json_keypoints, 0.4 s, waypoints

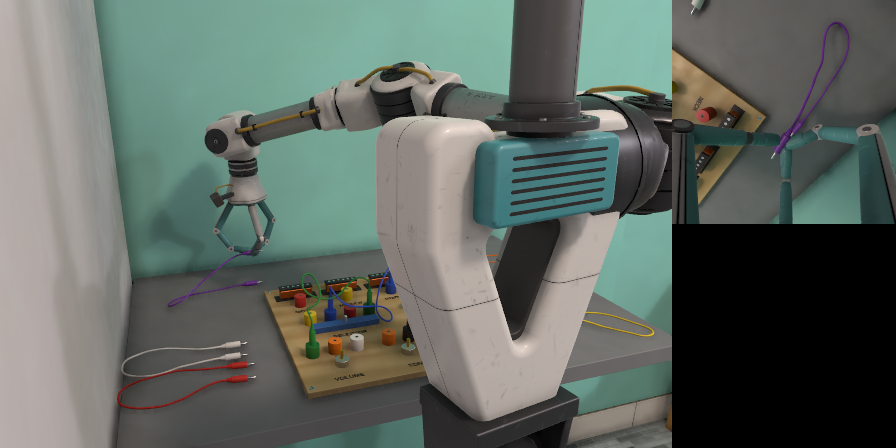R 721 40 64, 0 -5 -100, 100 -1 0, 5, tips 0 -11 164, 4 6 164, -5 6 165. Base. Camera -342 344 516, 86 -41 -31, -43 -90 -1
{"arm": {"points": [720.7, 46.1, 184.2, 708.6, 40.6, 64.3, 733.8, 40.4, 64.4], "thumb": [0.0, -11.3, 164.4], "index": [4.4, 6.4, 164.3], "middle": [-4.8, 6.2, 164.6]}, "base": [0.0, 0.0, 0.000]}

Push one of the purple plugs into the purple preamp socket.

{"arm": {"points": [733.0, 70.0, 361.2, 747.5, 30.6, 248.3, 764.2, 41.6, 248.4], "thumb": [0.0, 2.4, 157.1], "index": [-7.2, -4.0, 156.1], "middle": [7.4, -4.2, 155.3]}, "base": [0.7, 0.2, 0.000]}
